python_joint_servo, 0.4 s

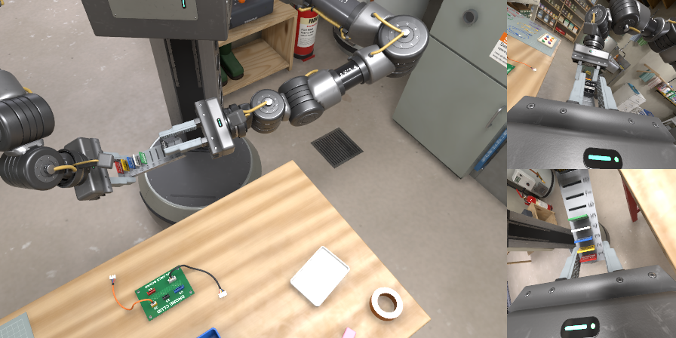R joints 106 3 -125 66 -43 67 -116, 534 -5 111, -51 41 -75, 85 37 -37, 39. L joints 79 56 -102 124 13 -1 -84, 518 97 190, 41 -91 -4, -83 -39 40, 23. Torso joints 685. Camera 985 288 790, -57 -3 -82, -5 100 0
right.servo_j([1.845, 0.060, -2.176, 1.152, -0.756, 1.163, -2.022])
right.gripper.move(0.039)
left.servo_j([1.371, 0.982, -1.784, 2.162, 0.225, -0.013, -1.466])
left.gripper.move(0.023)
torso.move(0.685)

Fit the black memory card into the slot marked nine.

right.gripper.move(0.029)
left.servo_j([1.349, 0.986, -1.786, 2.159, 0.243, -0.001, -1.484])
left.gripper.move(0.000)
